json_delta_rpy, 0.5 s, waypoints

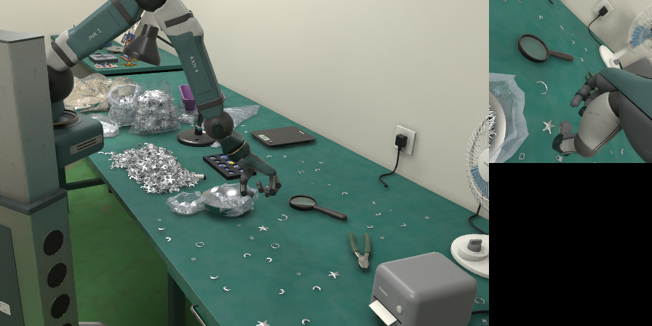R 305 -474 85, -5 -4 -100, 52 -85 1, 16, tips 17 25 107, 17 69 108, 6 43 74. Base. Camera -850 -986 715, 83 40 -39, 45 -89 5

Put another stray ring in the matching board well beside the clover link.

{"arm": {"position": {"x": -89.9, "y": -80.7, "z": -65.6}, "rotation": {"roll": 2.3, "pitch": -6.1, "yaw": -20.5}, "thumb": {"thumb_x": -0.1, "thumb_y": -0.2, "thumb_z": 0.0}, "index": {"index_x": 0.0, "index_y": 0.1, "index_z": 0.0}, "middle": {"middle_x": 0.0, "middle_y": 0.0, "middle_z": 1.0}}}
